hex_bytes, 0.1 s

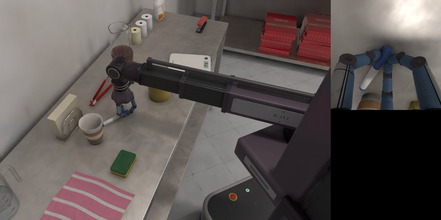R -178 877 816, 0 100 0, 61 0 -79, 10, tips 0 -19 146, 6 8 142, -6 8 143. Camera 1693, 0 73 69, 100 0 0

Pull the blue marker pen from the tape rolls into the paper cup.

7FF8007E7800800800FFF800800800800800800800800800
